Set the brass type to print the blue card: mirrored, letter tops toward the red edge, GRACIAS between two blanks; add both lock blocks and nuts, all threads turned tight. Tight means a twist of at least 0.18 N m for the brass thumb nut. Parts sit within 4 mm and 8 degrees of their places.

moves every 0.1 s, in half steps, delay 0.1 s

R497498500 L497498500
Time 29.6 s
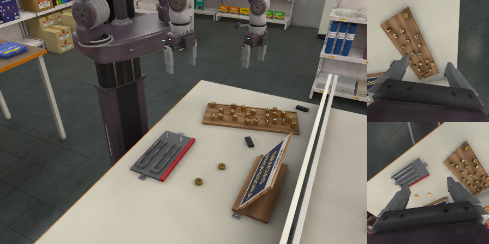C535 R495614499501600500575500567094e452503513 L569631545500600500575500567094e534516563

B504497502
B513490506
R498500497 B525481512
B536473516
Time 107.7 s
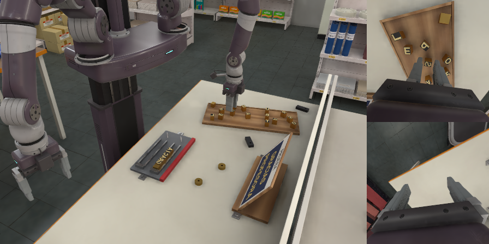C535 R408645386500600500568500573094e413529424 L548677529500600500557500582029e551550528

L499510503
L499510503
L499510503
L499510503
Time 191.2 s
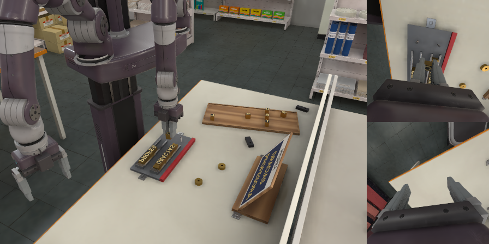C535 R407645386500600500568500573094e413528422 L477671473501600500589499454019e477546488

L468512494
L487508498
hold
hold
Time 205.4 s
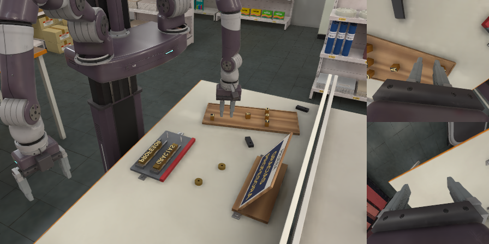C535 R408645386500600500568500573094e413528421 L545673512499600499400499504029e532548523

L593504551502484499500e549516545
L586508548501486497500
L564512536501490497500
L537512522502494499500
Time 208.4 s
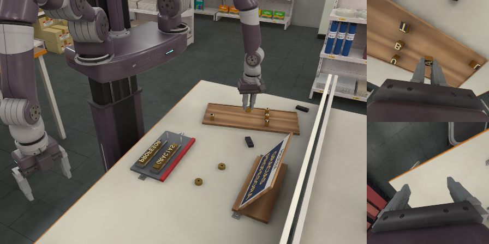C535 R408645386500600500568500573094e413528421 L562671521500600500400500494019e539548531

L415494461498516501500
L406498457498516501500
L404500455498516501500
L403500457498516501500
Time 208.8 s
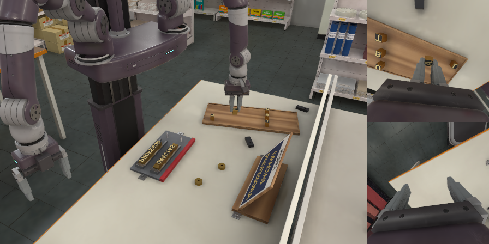C535 R408645386500600500568500573094e413528421 L544670513501600500400501505019e529545522

L404500455498516501500e434498454
Re500502500 L404500455501518502500e422502466
L404498455501518502500e419502468
L404498455498516501500e425500466
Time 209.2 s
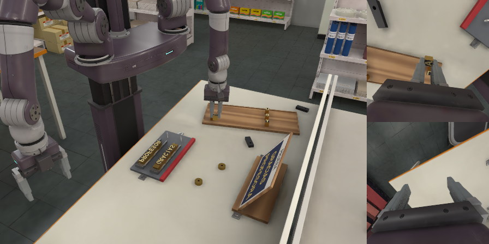C535 R408645386500600500568500573094e413528421 L523670502500600501402500518019e514544513

L404500455498516501500e425502462
L404500455500516500500e423502467
L406498454500516500500e422504473
L404498455498518501500e424504476
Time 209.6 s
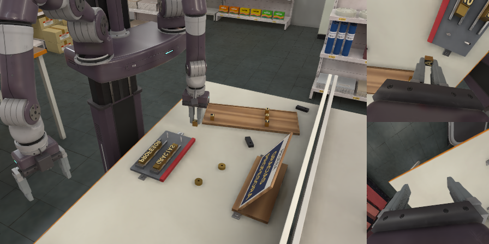C535 R408645386500600500568500573094e413528421 L502670492501600501405501530019e497545506

Re499502498 L403500457499518503500e426506480
L406504457499516503500
L411508458499514503500
L434512470499510503500
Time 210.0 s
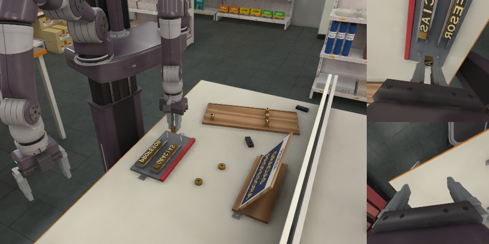C535 R408645386500600500568500573094e413527421 L482671483501600500409501542019e482547502

L461512482498506501500
L483508492498504501500
hold
hold
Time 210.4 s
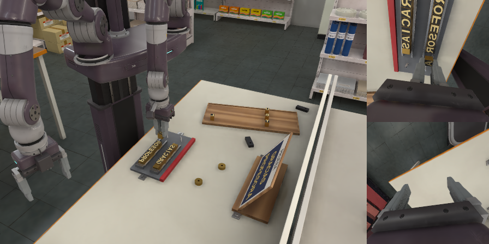C535 R408645386500600500568500573094e413527421 L474673479500600500411500546019e478550501

hold
L501508502
L501516502
L500520500
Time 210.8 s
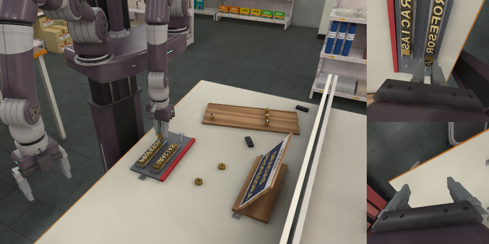C535 R408645386500600500568500573094e413527421 L474675479500600500411500546019e478551500

L499522498
L497518499
L497512499
L499508498
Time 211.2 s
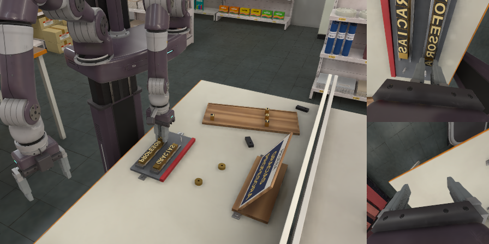C535 R408645386500600500568500573094e413527421 L474679478500600500411500546019e478556498

L498506497
hold
hold
hold
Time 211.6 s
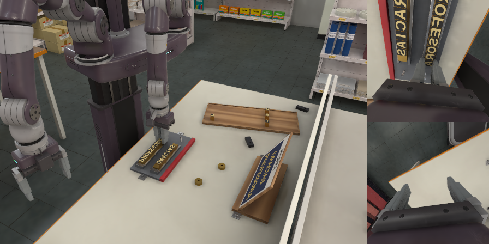C535 R408645386500600500568500573094e413527421 L474680478500600500411500546019e477556498

L499498503
hold
hold
hold
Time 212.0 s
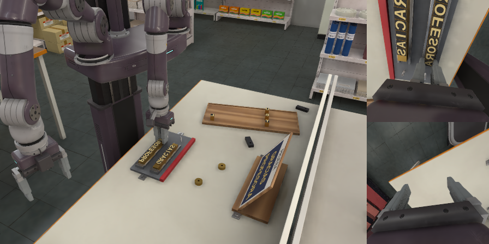C535 R408645386500600500568500573094e413527421 L474680478500600500411500546019e477556498

L500498500500500500510
hold
L499500503
hold
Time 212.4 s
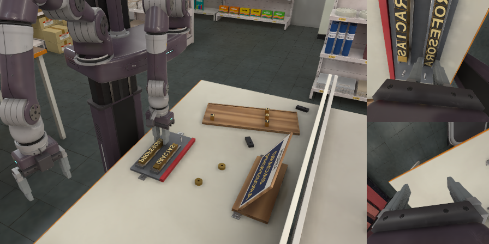C535 R408645386500600500568500573094e413527421 L474680477500600500411500546029e477556498

L499496503
L501488502
L502478503
L502468503498502501500
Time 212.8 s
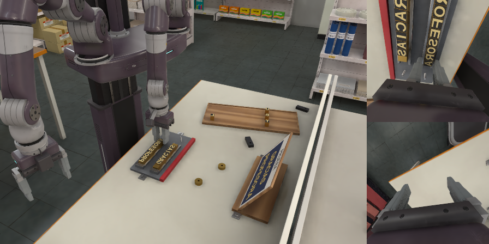C535 R408645386500600500568500573094e413527421 L474679477500600500411500546029e478554499

L507464503500506500500
L527474502500522500500
L550486502500542500507
L574496502500562500500
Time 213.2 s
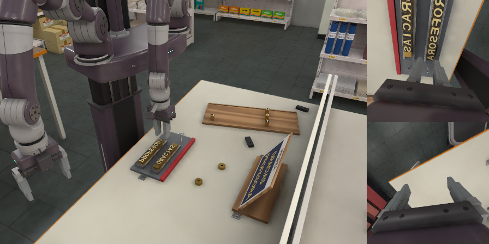C535 R407645386500600500568500573094e413527421 L478673478500600500417500556030e482549500

L592498500500580500500
L603500503500588500500
L604500504500590500500
L603498503500590500500
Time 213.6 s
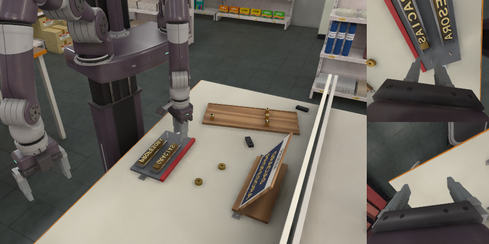C535 R408645386500600500568500573094e413527421 L498673477499600500463500593036e498549500

L604498502499590498500
L605500503499590498500
L606500501501590497500
Re499502498 L604500502501590497500e558518518
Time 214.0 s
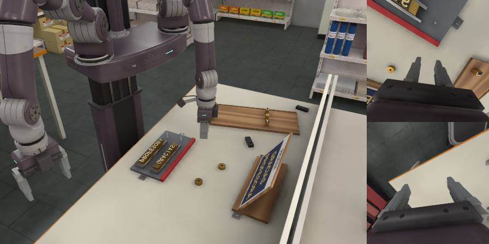C535 R408645386500600500568500573094e413527421 L521673477499600499530501596036e513551502

L607498502500590500500
L605500503500588500500
L604502502499590498500
L594512501499582498500
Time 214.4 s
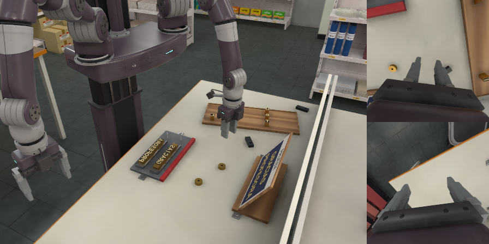C535 R408645386500600500568500573094e413527421 L543673477499600500583501556036e526556506

L584524502499570498500
L558528502501550497500
L530526503501528497500
L511516503
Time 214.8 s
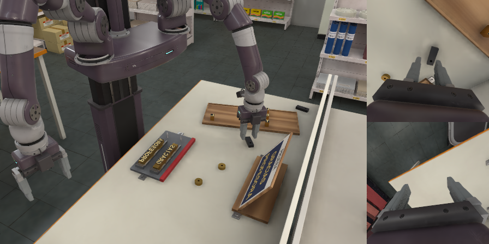C535 R408645386500600500568500573094e413527421 L559678477499600501599501514036e533564507

L504504502499502498500
hold
hold
hold
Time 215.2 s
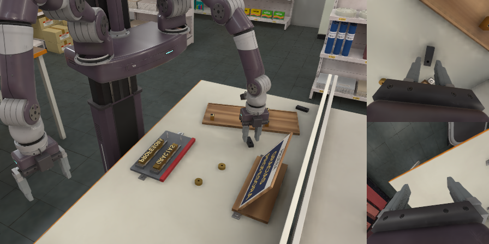C535 R408645386500600500568500573094e413527421 L560679477500600500599500511036e533565507

L499502503
L499506503
L499510503
L499510503
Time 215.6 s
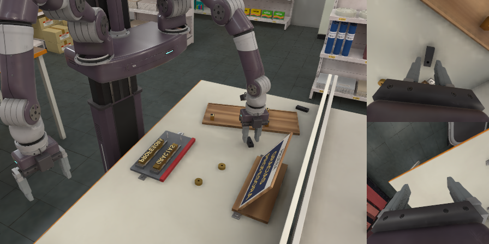C535 R408645386500600500568500573094e413527421 L559681477500600500599500511036e533566506

L501510502
L501510502
L499510503
L499508503
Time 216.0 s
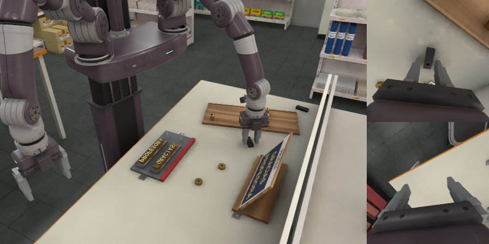C535 R408645386500600500568500573094e413527421 L560683477500600500599500511036e533568506

L499510503
L499510503
L501510502
L501510502
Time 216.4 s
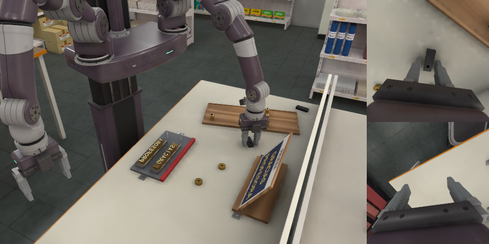C535 R408645386500600500568500573094e413527421 L560686477500600500599500511035e534570506

L499498503
hold
hold
hold
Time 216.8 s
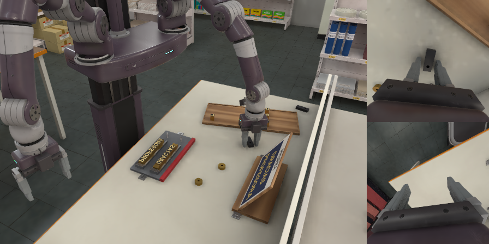C535 R408645386500600500568500573094e413528421 L560686477500600500599500511036e534570506

hold
hold
hold
L501498502500500500464
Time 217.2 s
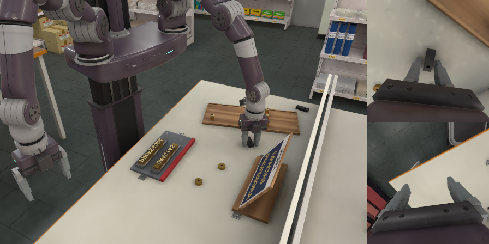C535 R408645386500600500568500573094e413527421 L559685477500600500599500511036e534570506

hold
hold
hold
L499496503
L499486503
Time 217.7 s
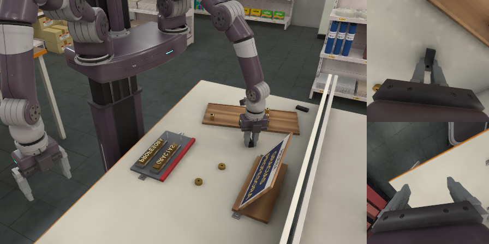C535 R408645386500600500568500573094e413527421 L560685477500600500599500511019e534570506

L499472503
L497458502500496500500
L490450504500490500500
L469452507500472500500
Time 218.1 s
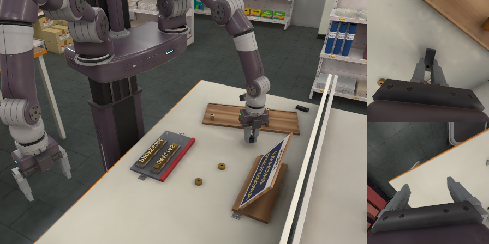C535 R408645386500600500568500573094e413527421 L559677477500600500599500515019e532562507

L447462509500452500500
L423478512500434500500
L408492514501420502500
L402498513499412503500
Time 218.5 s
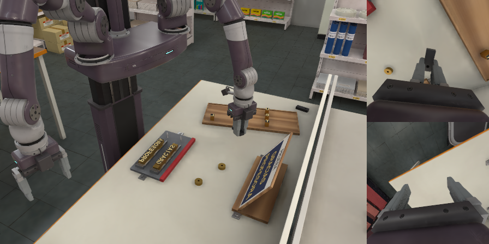C535 R408645386500600500568500573094e413527421 L543672479501600500581499558019e524553506

L402500513498410501500
L401500514500410500500
L402500516501412502500
L401498514499412503500
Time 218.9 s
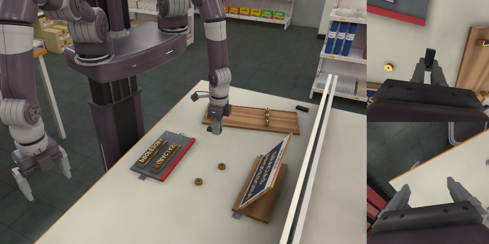C535 R408645386500600500568500573094e413527421 L522672482501600500527499596019e512550504

L401498514498410501500
L401500514500410500500
L401500514500410500500
L401500514498410501500
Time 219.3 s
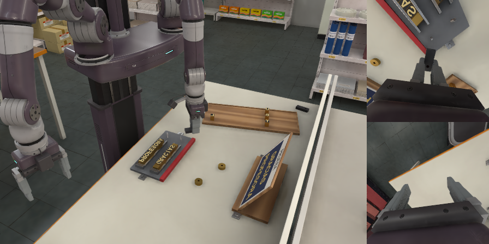C535 R408645386500600500568500573094e413527421 L498672484501600500454500589019e497548501

L403500515498412501500e430500501
L412504514500420500500e436506502
L426510513501432502500
L451512509499456503500
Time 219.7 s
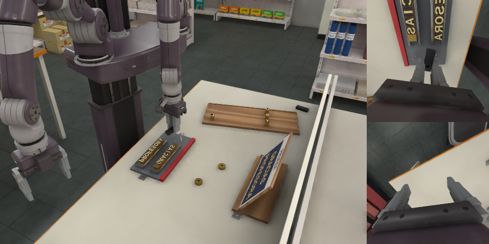C535 R407645386500600500568500573094e413528421 L482674487501600500416500555019e483548502

L475512506498478501500
L489508502500490500500
hold
hold
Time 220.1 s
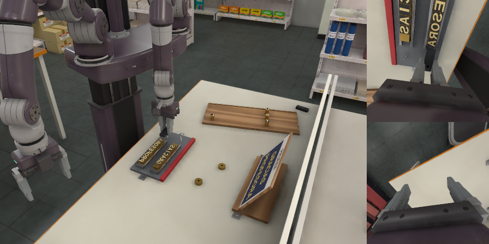C535 R408645386500600500568500573094e413528421 L478676487500600500411500545019e480550501

L501498502
hold
L500498500
L499500498
L499500498
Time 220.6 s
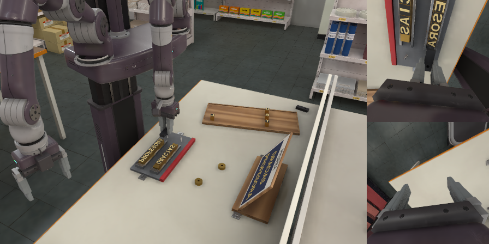C535 R408645386500600500568500573094e413528421 L478676487500600500411500545019e481550501

hold
L499502503
L499508503
L499510503
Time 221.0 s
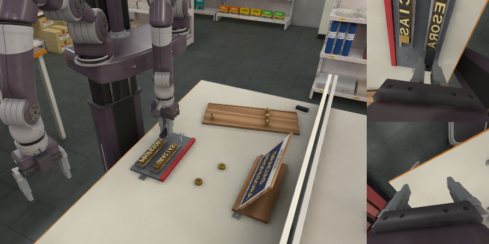C535 R408645386500600500568500573094e413528421 L478677486500600500411500545019e480551500

L499510503
L501510502
L501498502
hold
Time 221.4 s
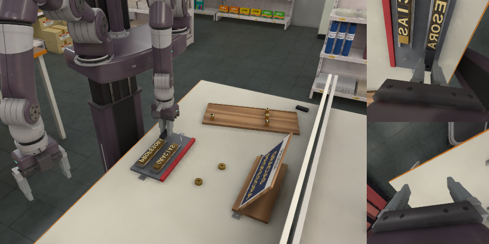C535 R407645386500600500568500573094e413528421 L478677486500600500411500545019e480552500

hold
hold
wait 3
L499500503
L499502503
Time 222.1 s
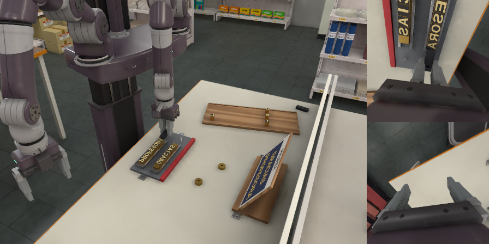C535 R408645386500600500568500573094e413528421 L478678486500600500411500545019e480552500

L499504503
hold
hold
hold
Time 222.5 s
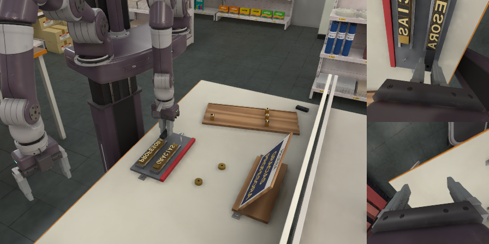C535 R408645386500600500568500573094e413528421 L478678486500600500411500545019e480552500

L501504502
L500502500
L498502501
L498502504
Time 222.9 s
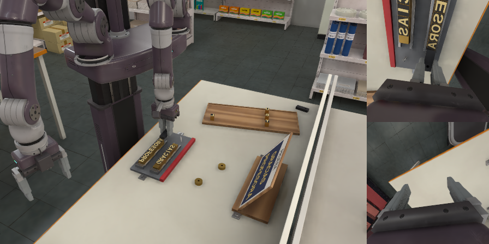C535 R407645386500600500568500573094e413528421 L478678486500600501411500545019e480552500

L498504504
L499504503
L500504504
L500502504
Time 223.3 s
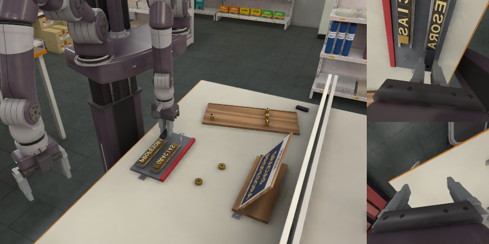C535 R408645386500600500568500573094e413528421 L478678486500600500411500545019e480552500

L503502505
L504504502
L504504502
L503504501
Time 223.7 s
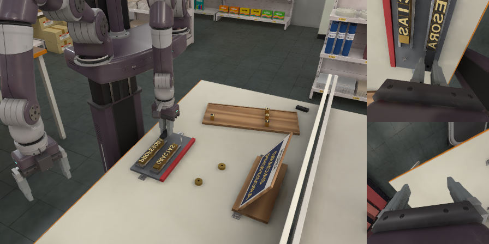C535 R407645386500600500568500573094e413528421 L479678486500600500411500545019e481552500

L502502499
hold
L499504498
L497504499
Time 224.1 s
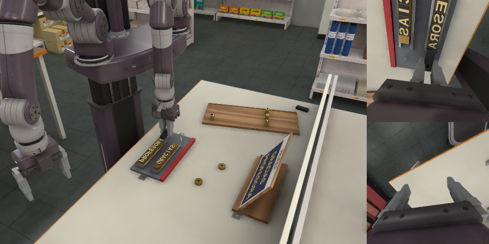C535 R408645386500600500568500573094e413528421 L479678486500600501411500545019e481552500

L496504498
L494502499
L493502500
L493502500
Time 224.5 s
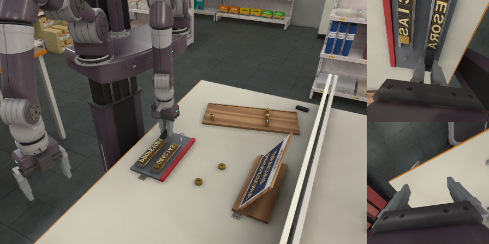C535 R408645386500600500568500573094e413528421 L478678486500600501411500545019e480552500

L493504500
L494502501
L497502502
hold
